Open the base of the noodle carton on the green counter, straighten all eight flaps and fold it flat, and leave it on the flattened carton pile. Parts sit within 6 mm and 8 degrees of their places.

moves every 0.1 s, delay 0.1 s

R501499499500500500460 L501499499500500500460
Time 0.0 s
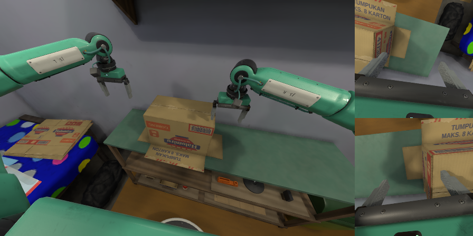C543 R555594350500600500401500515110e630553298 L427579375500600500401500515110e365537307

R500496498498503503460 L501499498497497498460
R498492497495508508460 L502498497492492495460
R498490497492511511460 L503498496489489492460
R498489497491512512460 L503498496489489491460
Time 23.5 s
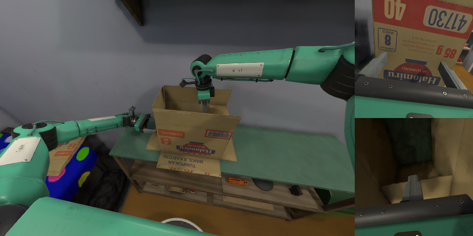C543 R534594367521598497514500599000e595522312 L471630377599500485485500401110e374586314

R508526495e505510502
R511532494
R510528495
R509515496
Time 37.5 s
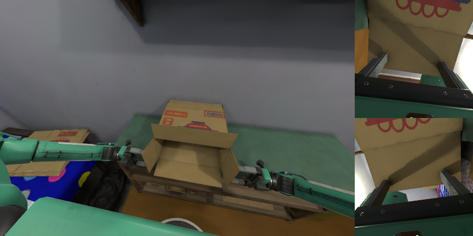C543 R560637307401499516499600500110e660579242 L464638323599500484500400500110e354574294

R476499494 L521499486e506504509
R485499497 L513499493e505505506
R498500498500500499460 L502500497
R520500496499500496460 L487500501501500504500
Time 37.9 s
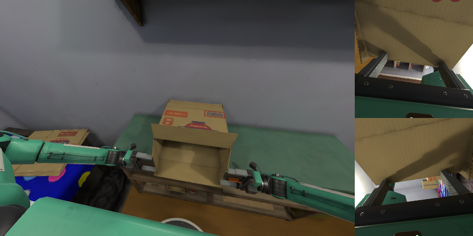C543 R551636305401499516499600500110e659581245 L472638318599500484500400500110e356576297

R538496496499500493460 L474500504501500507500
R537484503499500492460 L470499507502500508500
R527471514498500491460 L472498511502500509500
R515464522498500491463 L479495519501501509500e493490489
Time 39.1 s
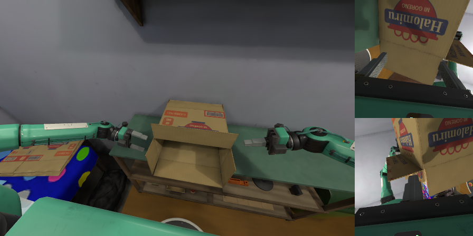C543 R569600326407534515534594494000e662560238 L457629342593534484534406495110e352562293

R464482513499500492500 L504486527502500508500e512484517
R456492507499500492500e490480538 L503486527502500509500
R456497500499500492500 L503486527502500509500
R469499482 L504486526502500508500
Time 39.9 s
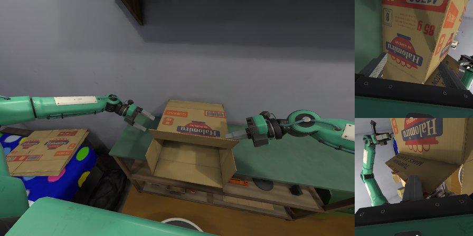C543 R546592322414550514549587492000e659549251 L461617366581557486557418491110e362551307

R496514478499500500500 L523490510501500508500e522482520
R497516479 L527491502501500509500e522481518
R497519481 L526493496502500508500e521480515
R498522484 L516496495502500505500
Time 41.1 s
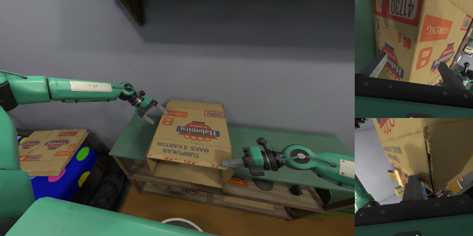C543 R544609306414550514549587491000e661556243 L474612371570571488570429489110e373539316

R531476493
R538482492
R539485492
R539487493
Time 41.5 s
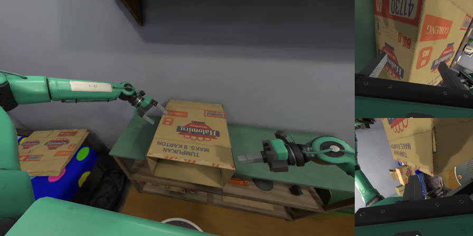C543 R556598304415550514549587491000e663557227 L474612371570571488570429488110e374539317

R536488493
R523492495
hold
R500499500
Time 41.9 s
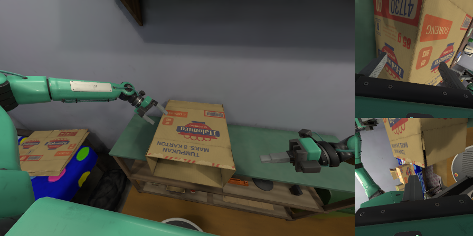C543 R571594302414550514549587491000e662561213 L474612371570571488570429488110e373539317

hold
hold
hold
R499500499
hold
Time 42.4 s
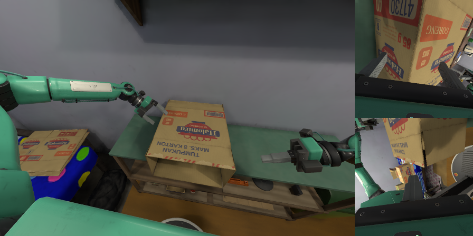C543 R571594302414550514549587491000e662561213 L474612371570571488570429488110e374539317

hold
hold
L505508497
L510517496
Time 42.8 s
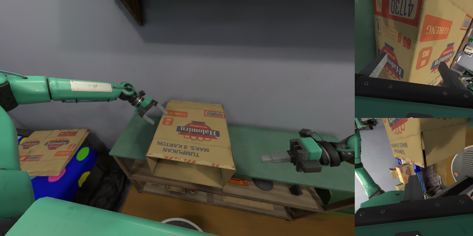C543 R571594302414550514549587491000e662560213 L475612371570571488570429488110e374539317

L512521496
L511519497
L507515497
R499499499 L501510498
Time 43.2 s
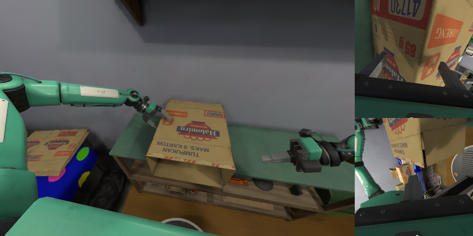C543 R571594302414550514549587491000e662560213 L480621369569571488570429488110e377543320

L496506499500500499500
L492503501500500498500
L486503502499500496500
L481504503499499494493
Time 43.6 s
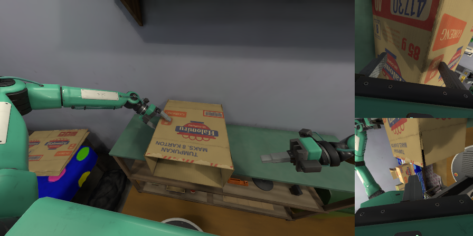C543 R571594302414550514549587491000e662560213 L478623370572569488568427488110e376546321

L477506503498499493500
L473507504498500492487
L472509504498500491500e486520488
L473509505499500490493e489518490
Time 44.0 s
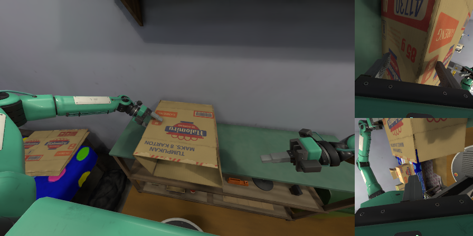C543 R571594302414550514549587491000e662560214 L468626372580559486558419491096e369554315

L473511504499500490500
L475514503498500490493
L476517503498500490500
L478518504499500490492
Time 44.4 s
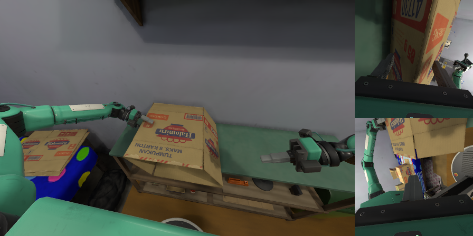C543 R571594302414550514549587491000e662560213 L457632373588546485545411493082e365563311

L480520503498500490500
L482522502498500490492
L484524502498499490500
L485522502499499490487
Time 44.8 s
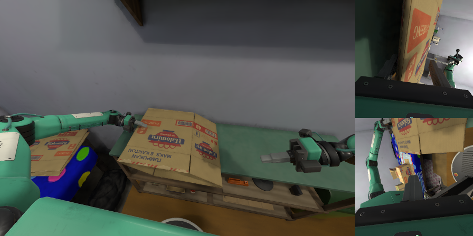C543 R571594302414550514549587491000e663560213 L448641375594531484531405495066e366573310

L489510501499500492500
L494496500499500494484
L495489500499500495500
L495490499499500495500
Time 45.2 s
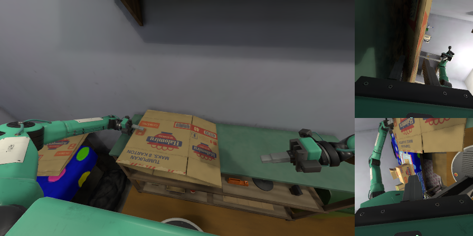C543 R571594302414550514549587491000e663560213 L444644375597520484520402497038e368580311

L497494499
hold
hold
L500498499500500500487
hold
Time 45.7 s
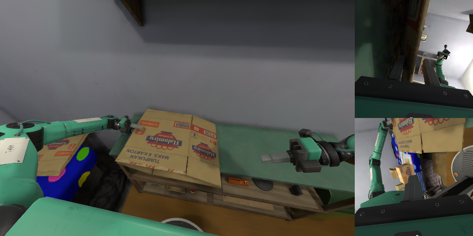C543 R571594302414550514549587491000e663560213 L443643375597517484517401498038e368581310

hold
hold
L500499499500500500488
hold
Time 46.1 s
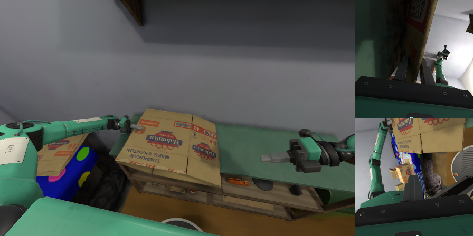C543 R571594302414550514549587491000e663560213 L443643375597517484517401498025e367581310

hold
hold
L500499499500500500487
hold
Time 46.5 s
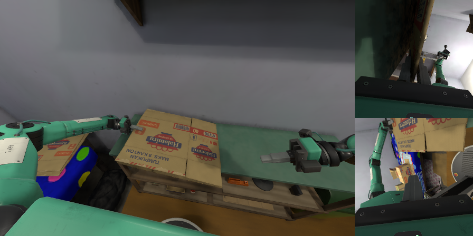C543 R571594302414550514549587491000e663560213 L443643375597517484517401498013e367581310

hold
hold
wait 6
L500499500
hold
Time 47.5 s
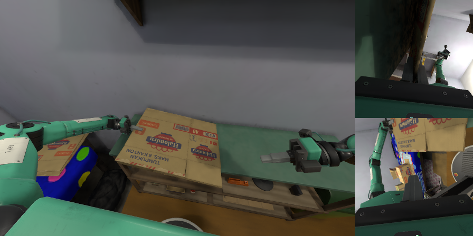C543 R571594302414550514549587491000e663560213 L443643375597517484517401498006e368581310

hold
hold
L497477497e492486495
L493455493e483475489
L485448488501500498500e478475480
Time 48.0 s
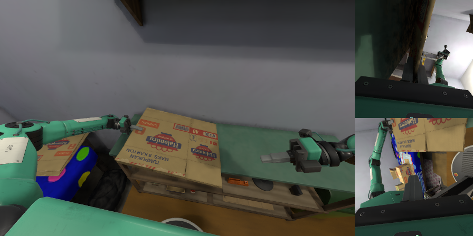C543 R571594302414550514549587491000e663560213 L443640375597518484518402498006e366578309

L478453482e477481474
L472459479e477484471
L469465476
L466468475
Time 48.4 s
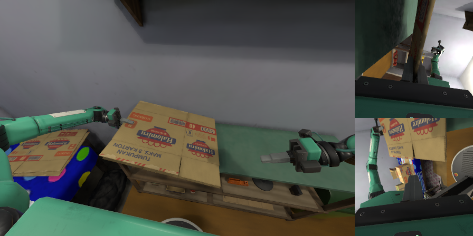C543 R571594302414550514549587491000e663560213 L434620369597518484518402497006e356568298

L465468474500499498500
L466468474
L469471475
L481481484
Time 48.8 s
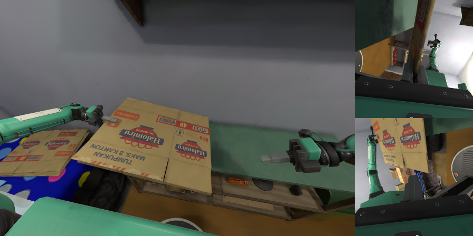C543 R571594302414550514549587491000e663560214 L419607358597519485518402497006e347563281

L493493494
hold
hold
L501499499500500497500
